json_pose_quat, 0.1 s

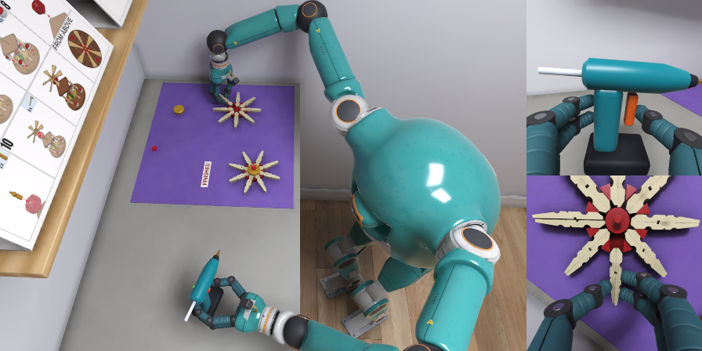R 312 -662 22, 1 -1 -100, 93 38 1, 8, tips 0 -11 146, 12 15 147, -12 12 146. L 630 28 115, 67 -74 -8, -74 -67 -1, 46, tips 0 33 146, 12 -30 147, -12 -31 146. Base. Camera 633 372 1067, -24 -52 -82, -90 43 -1
{"right": {"position": [0.312, -0.662, 0.022], "rotation": [0.007, 0.557, 0.830, 0.000], "gripper": 0.008, "thumb": [0.000, -0.011, 0.146], "index": [0.012, 0.015, 0.147], "middle": [-0.012, 0.012, 0.146]}, "left": {"position": [0.630, 0.028, 0.115], "rotation": [0.269, 0.671, -0.302, 0.622], "gripper": 0.046, "thumb": [0.000, 0.033, 0.146], "index": [0.012, -0.030, 0.147], "middle": [-0.012, -0.031, 0.146]}, "base": [0.000, 0.000, 0.000]}

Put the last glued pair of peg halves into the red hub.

{"right": {"position": [0.309, -0.653, 0.022], "rotation": [0.006, 0.557, 0.831, 0.000], "gripper": 0.000, "thumb": [0.000, -0.004, 0.143], "index": [0.012, 0.008, 0.144], "middle": [-0.012, 0.006, 0.144]}, "left": {"position": [0.630, 0.028, 0.116], "gripper": 0.031, "thumb": [0.000, 0.027, 0.145], "index": [0.012, -0.025, 0.146], "middle": [-0.012, -0.027, 0.146]}}
